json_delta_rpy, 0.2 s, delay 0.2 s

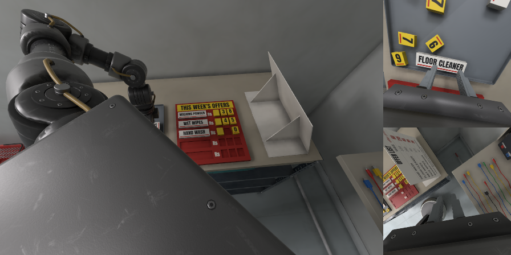R 624 -273 470, 23 19 -96, 47 -88 -6, 20. L 270 471 75, 0 0 -100, 66 75 0, 48. Base. Head 44 58. Camera 100 49 720, 38 37 -85, 70 -72 0

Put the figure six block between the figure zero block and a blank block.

{"left": {"position": {"x": -33.5, "y": 33.6, "z": -0.1}}}
